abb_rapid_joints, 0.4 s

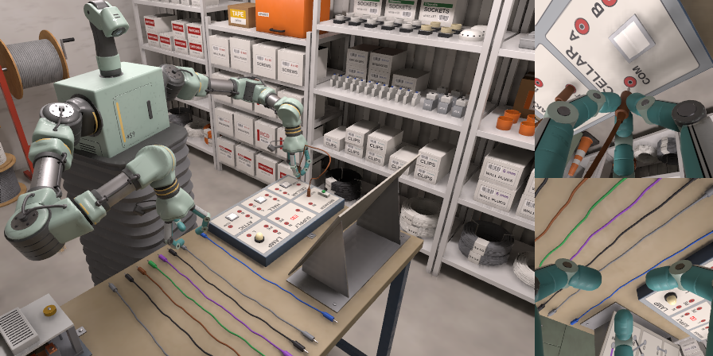R joints 65 51 -61 126 -140 116 117, 426 -199 178, 13 17 -98, -7 98 16, 43, tips 0 -30 133, 26 15 132, -26 15 132. L joints 50 65 -56 105 -136 93 163, 484 382 91, 21 -9 -97, -89 40 -23, 7, tips 0 11 145, 10 -6 145, -10 -6 146. Torso joints 450. Base. Camera 1012 -833 841, -41 76 -50, 88 47 -1
T_ROB_R: MoveAbsJ [65.5,50.7,-60.7,126.4,-139.7,116.5,117.5], vmax, fine, tool0;
T_ROB_R: g_MoveTo 43.4;
T_ROB_R: Set_thumb [0.0,-30.1,132.6];
T_ROB_R: Set_index [25.8,14.7,132.3];
T_ROB_R: Set_middle [-25.5,14.5,132.5];
T_ROB_L: MoveAbsJ [50.4,65.4,-56.2,105.3,-136.4,93.3,163.3], vmax, fine, tool0;
T_ROB_L: g_MoveTo 6.9;
T_ROB_L: Set_thumb [0.0,11.4,145.3];
T_ROB_L: Set_index [10.2,-5.9,145.5];
T_ROB_L: Set_middle [-9.7,-5.6,145.6];
Set_torso [449.7];
Set_base [0.0,0.0,0.0];

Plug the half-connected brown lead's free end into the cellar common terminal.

T_ROB_R: MoveAbsJ [54.1,59.1,-62.8,123.7,-144.5,112.8,123.9], vmax, fine, tool0;
T_ROB_R: g_MoveTo 43.3;
T_ROB_R: Set_thumb [0.0,-29.6,132.6];
T_ROB_R: Set_index [25.9,14.7,132.2];
T_ROB_R: Set_middle [-26.4,14.9,131.9];
T_ROB_L: MoveAbsJ [50.5,65.3,-56.3,105.1,-136.4,93.4,163.2], vmax, fine, tool0;
T_ROB_L: g_MoveTo 7.2;
T_ROB_L: Set_thumb [0.0,-5.9,134.7];
T_ROB_L: Set_index [-12.7,7.2,129.5];
T_ROB_L: Set_middle [13.8,7.4,128.0];
Set_base [-0.2,0.0,0.0];
